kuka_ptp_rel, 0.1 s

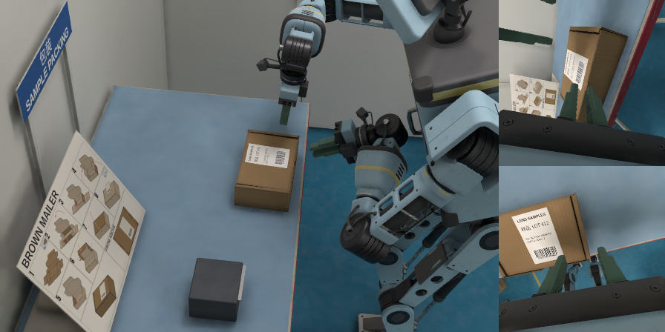R joints 95 38 -79 119 75 -97 86, 420 -143 154, 8 -2 -100, -14 -99 0, 50. L joints 55 8 -93 126 -30 -109 -15, 338 -45 114, 88 -13 -46, -46 8 -89, 14. Torso joints 459. Base. Camera 529 1417 1435, -1 -72 -69, -100 -2 3

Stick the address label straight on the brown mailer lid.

R: PTP_REL {A1 0.42, A2 3.18, A3 1.18, A4 1.12, A5 1.37, A6 -0.31, A7 -2.03}
